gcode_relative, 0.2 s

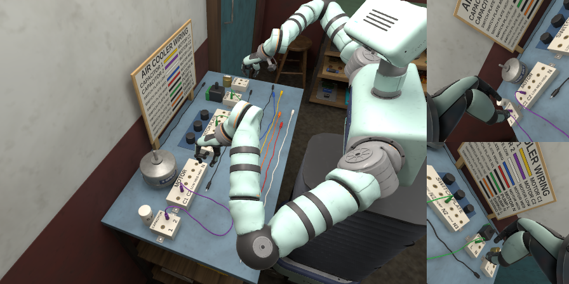R 490 -232 987, 0 -26 -97, 100 0 0, 12, tips 12 22 104, 13 57 105, 5 36 62. L 489 259 986, 0 26 -97, -100 0 0, 12, tips 12 -22 104, 13 -57 105, 5 -36 62. Base. Camera 292 683 1581, 25 -63 -74, -93 -36 -2

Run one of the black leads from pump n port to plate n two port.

T1 G91 G1 X0.5 Y-1.3 Z-0.5
T2 G91 G1 X0.5 Y-1.2 Z0.1 A0.2 B0.0 C0.0 S12.0
M100 (base) 11.1 -56.7 0.0
